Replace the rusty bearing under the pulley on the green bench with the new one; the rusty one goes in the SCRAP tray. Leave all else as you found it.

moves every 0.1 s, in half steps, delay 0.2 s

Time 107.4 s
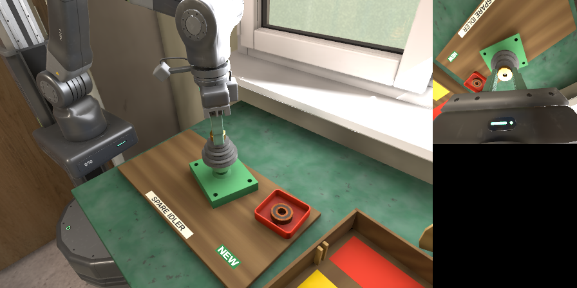C537 R493587371500600500509500600032e427496426

R500500500500608500500
R500500500500608500500
R500500500500606500500
R499500498500606500500
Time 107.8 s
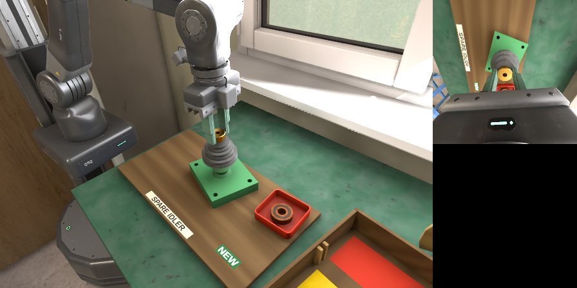C537 R494587371500600500579500561032e427496426

R499500498500608500500
R499500498500608500500
R499500498500608500500
R497502499500608500500
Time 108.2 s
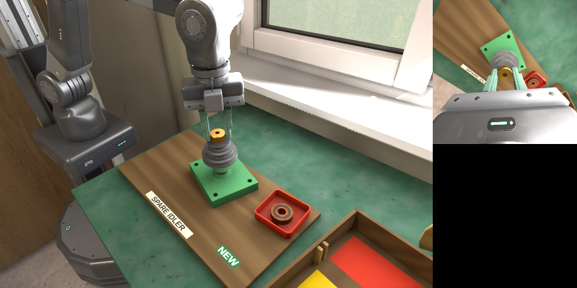C537 R494587371500600500599500484032e427496426

R497502499500606500500
R497502499500606500500
R497502499500608500500
R497502499500608500500
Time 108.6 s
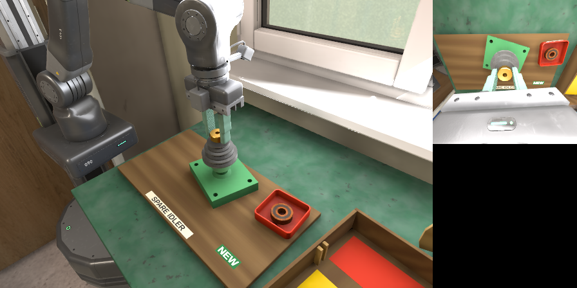C537 R494587371500600500556500417032e427496426

R497502499500608500500
R497502499500600500500
R497500499500562500500
hold
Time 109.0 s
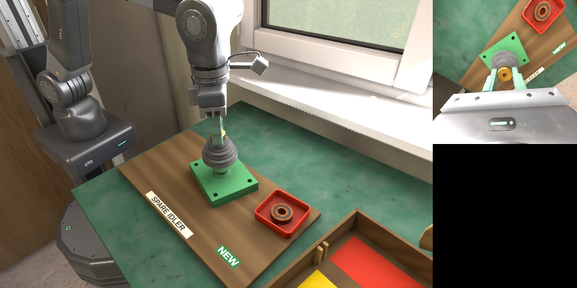C537 R494587370500600500479500402032e427496426

hold
R497500499500500500500
R497500499500500500511
hold
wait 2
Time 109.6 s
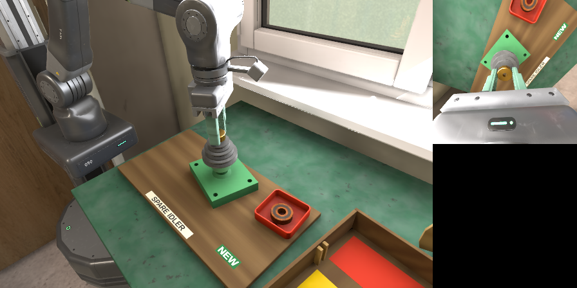C537 R494587370500600500470500405032e427496426

R498500501500492500500
R498498501500456500500
R498496501500416500500
R498496501500396500500
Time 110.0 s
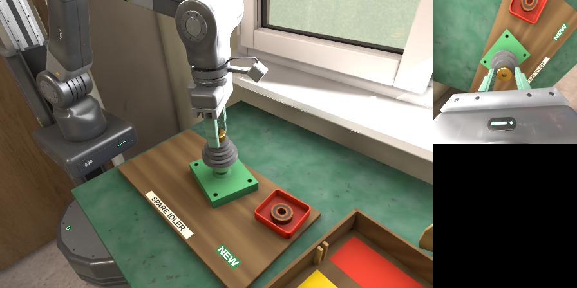C537 R494587370500600500477500403043e427496426

R498496501500394500500
R498498501500394500500
R498498501500394500500
R498498501500394500500
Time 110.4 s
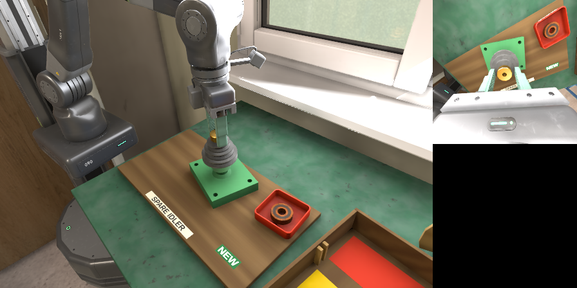C537 R494587370500600500551500414043e427496426

R498498501500394500500
R498498501500394500500
R498500501500394500500
R498500501500394500500
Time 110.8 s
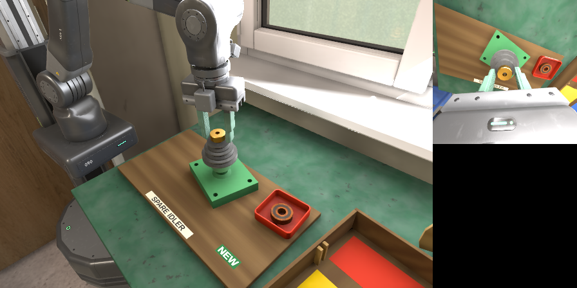C537 R494587370500600500598500478043e427496426

R498498501500394500500
R498498501500394500500
R498498501500394500500
R498498501500394500500
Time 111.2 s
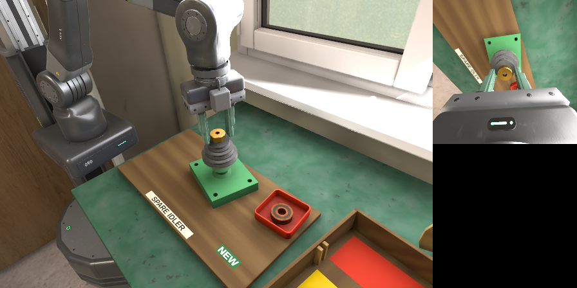C537 R494587370500600500583500556043e427496426

R497498499500394500500
R497500499500394500500
R498500501500400500500
R498498501500438500500
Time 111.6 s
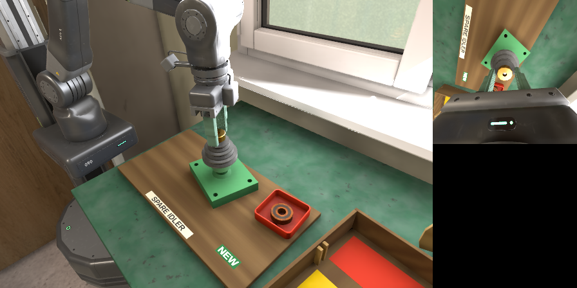C537 R494587370500600500516500599043e427496426

hold
hold
R498498501500500500494
hold
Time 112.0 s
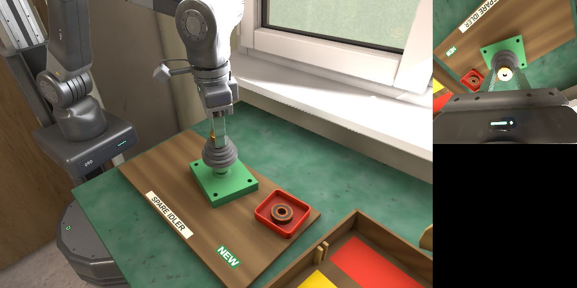C537 R494587370500600500479500598043e427496426

hold
R498500501500500500494
hold
R498500501500500500494
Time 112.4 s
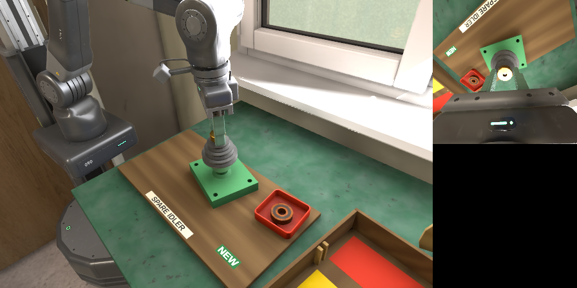C537 R494587370500600500478500598032e427496426

hold
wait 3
R498500501500544500500
R498500501500586500500
R498500501500598500500
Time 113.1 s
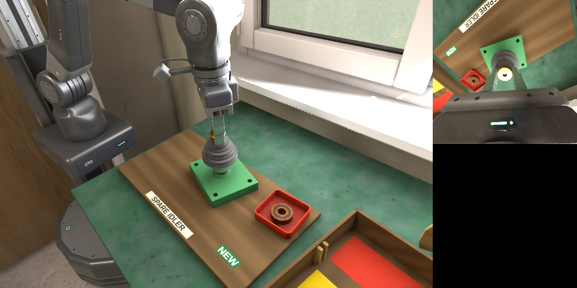C537 R494587370500600500483500599032e427496426

R498500501500598500500
R498502501500600500500
R498502501500600500500
R498500501500600500500
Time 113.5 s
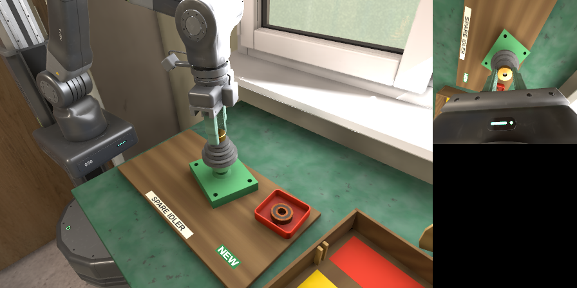C537 R494587371500600500555500584032e427496426

R498500501500600500500
R498500501500600500500
R497500499500598500500
R497500499500584500500
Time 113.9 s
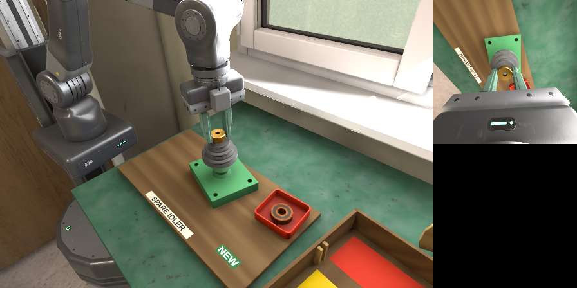C537 R494587371500600500597500522032e427496426

R497500499500570500500
R498500501500564500500
R498500501500564500500
R498500501500564500500
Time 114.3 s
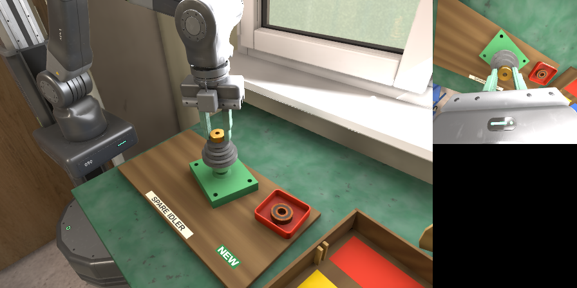C537 R494587371500600500592500462032e427496426

R497500499500560500500
R497500499500538500500
hold
hold
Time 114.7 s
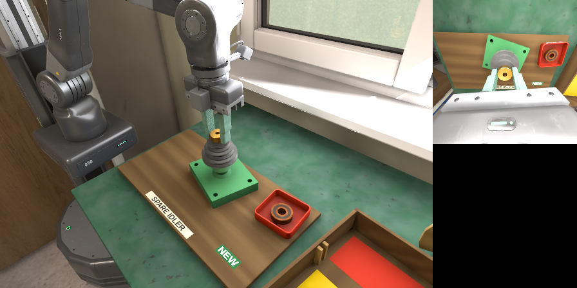C537 R494587370500600500568500427032e427496426

R498500501500504500528
hold
hold
hold
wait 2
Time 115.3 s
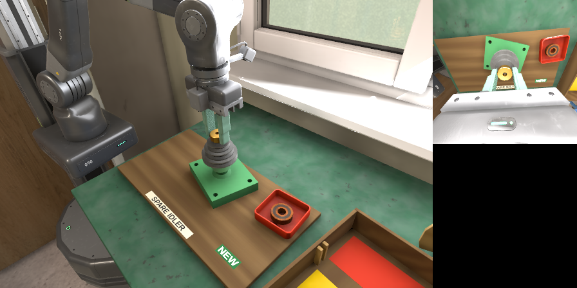C537 R494587370500600500566500425032e427496426

hold
hold
R498496501
R498488501
R498474501
